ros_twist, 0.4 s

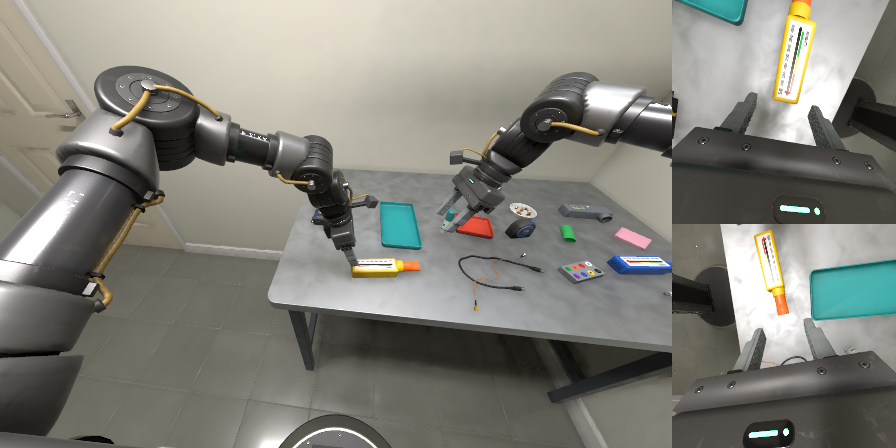R 574 -237 195, -4 39 -92, 100 9 -1, 54. L 541 -9 93, 2 -31 -95, -100 -8 0, 72. Base. Camera 133 6 562, 74 6 -67, 8 -100 0

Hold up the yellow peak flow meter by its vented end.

right_twist: {linear: {x: 0.000, y: 0.000, z: 0.000}, angular: {x: 0.00, y: 0.00, z: 0.00}}
right_gripper: {position: 0.054}
left_twist: {linear: {x: -0.003, y: -0.032, z: -0.102}, angular: {x: 0.02, y: 0.00, z: 0.02}}
left_gripper: {position: 0.072}
cmd_vel: {linear: {x: 0.000, y: 0.000}, angular: {z: 0.000}}
